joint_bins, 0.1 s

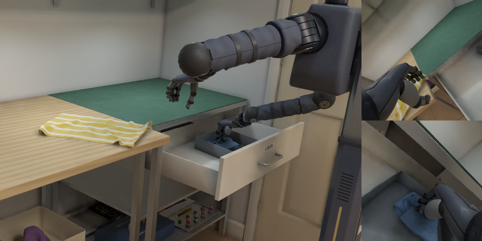R joints 12 26 -32 69 -12 -26 54, 574 -284 652, 25 -2 -97, 97 -8 25, 0, tips 19 40 125, 23 53 127, 8 51 127, -13 47 122, -27 49 110. L joints 62 61 -86 130 21 -65 75, 483 187 929, 17 -2 -99, -97 14 -17, 48, tips 15 -15 124, 21 -79 126, 4 -79 125, -12 -79 122, -28 -81 109. Torso joints 732. Base. Camera -462 1518 1336, 55 -78 -28, -80 -60 9

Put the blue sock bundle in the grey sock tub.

126 126 132 128 122 131 130 0 128 128 128 128 128 128 128 128 128 128 128 128 128 128 128 128 128 128 128 128 128 128 128 128 128 128 128 128 128 128 128 128 128 128 128 128 128 128 128 128 128 128
